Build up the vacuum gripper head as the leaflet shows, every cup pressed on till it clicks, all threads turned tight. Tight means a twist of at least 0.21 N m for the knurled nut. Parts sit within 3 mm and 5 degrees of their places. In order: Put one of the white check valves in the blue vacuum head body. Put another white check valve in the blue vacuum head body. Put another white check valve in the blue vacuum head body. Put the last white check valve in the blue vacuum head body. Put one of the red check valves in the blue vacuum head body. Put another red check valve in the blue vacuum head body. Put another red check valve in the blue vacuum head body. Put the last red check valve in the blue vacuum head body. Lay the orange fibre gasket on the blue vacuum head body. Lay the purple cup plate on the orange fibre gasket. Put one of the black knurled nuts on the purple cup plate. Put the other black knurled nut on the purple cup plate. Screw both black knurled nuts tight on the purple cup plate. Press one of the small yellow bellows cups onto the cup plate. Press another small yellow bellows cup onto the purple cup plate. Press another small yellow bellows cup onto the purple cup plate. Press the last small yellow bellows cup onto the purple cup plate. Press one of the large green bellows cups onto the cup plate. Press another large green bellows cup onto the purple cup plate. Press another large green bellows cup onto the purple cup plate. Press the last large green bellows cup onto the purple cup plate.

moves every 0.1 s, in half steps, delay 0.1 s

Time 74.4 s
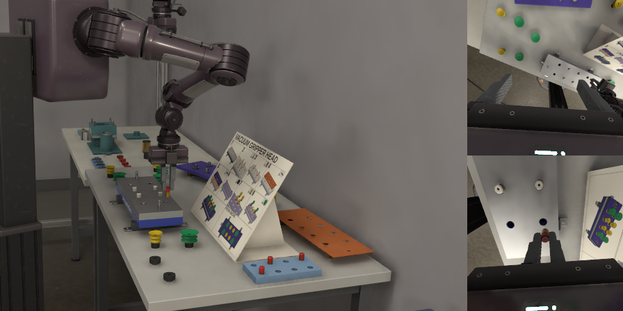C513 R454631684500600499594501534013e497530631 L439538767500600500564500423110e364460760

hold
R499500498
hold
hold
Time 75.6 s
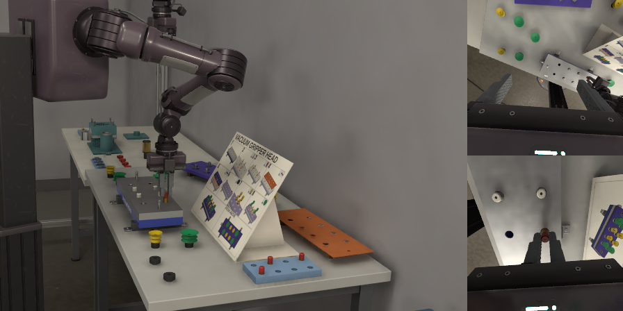C513 R453636686500600500594500535013e495534634 L439538767500600500564500423110e364460760

R499510498
R499510498
R499510498
R499510498
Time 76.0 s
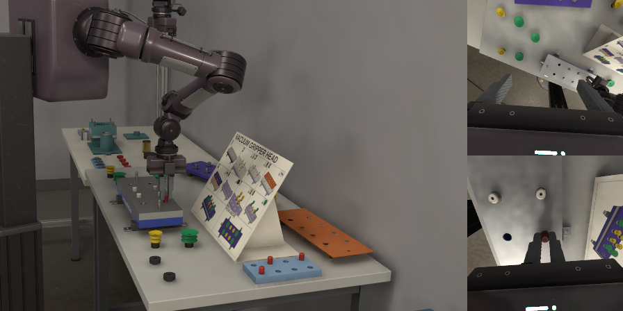C513 R453639686500600500594500535013e495535634 L440538767500600500564500423110e364460760

R499510498
R499508498
R499498498
hold
hold
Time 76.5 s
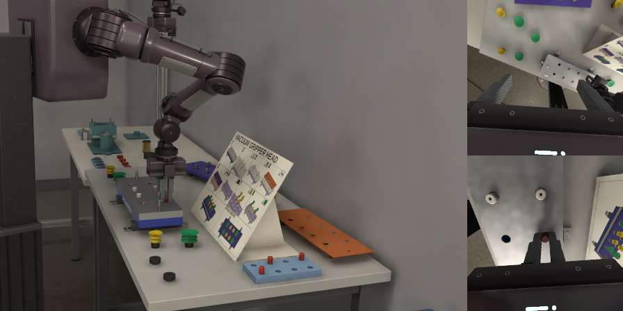C513 R453640686500600500594500535013e495536634 L439538767500600500564500423110e364460760

R499500498
hold
hold
R499500498500500500511
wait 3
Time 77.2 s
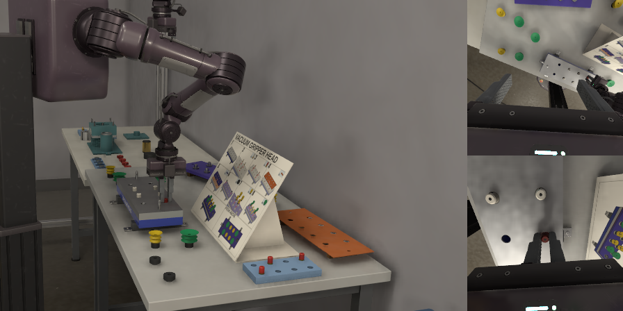C513 R453640686500600500594500535013e495536634 L439538767500600500564500423110e364460760

hold
R497498499
hold
R497484499
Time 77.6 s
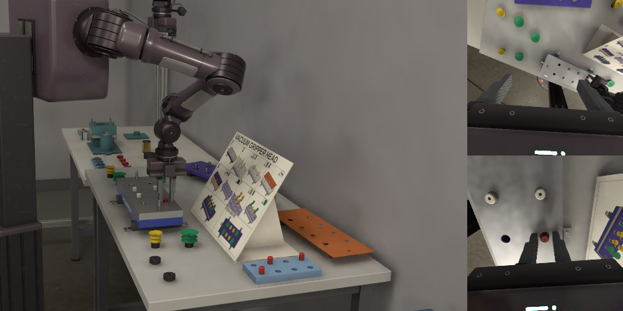C513 R454640686500600500594500535024e495536634 L440538767500600500564500423110e364460760

R499466498
R509458484499502498500
R523458464499506498504
R540468439500508500500
